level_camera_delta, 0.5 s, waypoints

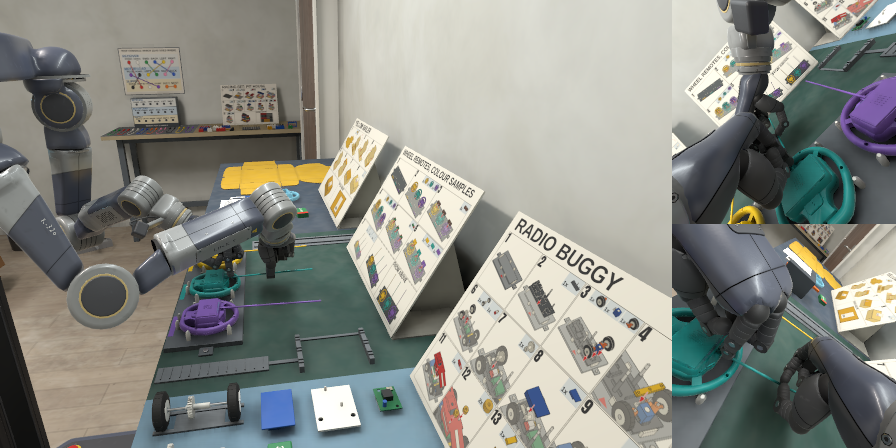R -149 443 902, -2 100 9, -12 -9 99, 0, tips 17 38 106, 19 51 108, 7 45 63, -10 43 56, -22 42 51. L -232 425 885, 30 95 5, -95 30 7, 0, tips 21 -44 80, 17 -47 124, 6 -43 75, -10 -40 66, -22 -39 60. Base. Camera 473, -1 34 94, 100 2 0

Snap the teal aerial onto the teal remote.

R500500500500499500501t501509495i502491494m500499501r500500500l500500500 L500506500502501502500t500500500i499497501m500500500r500500500l500500500 B500500500
